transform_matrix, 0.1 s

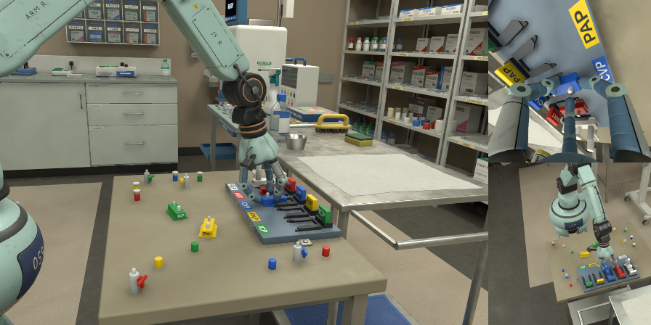R 561 80 42, 27 1 -96, -49 86 -13, 35, tips 0 -26 146, 22 13 146, -22 13 146. Base. Camera 262 -757 374, 26 92 -28, 96 -26 4
matrix: -0.830 -0.487 0.271 0.561 -0.504 0.864 0.009 0.080 -0.238 -0.129 -0.963 0.042; gripper: 0.035; thumb: 0.000 -0.026 0.146; index: 0.022 0.013 0.146; middle: -0.022 0.013 0.146
base: 0.000 0.000 0.000

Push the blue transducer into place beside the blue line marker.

matrix: -0.830 -0.487 0.273 0.575 -0.503 0.864 0.011 0.080 -0.242 -0.128 -0.962 0.042
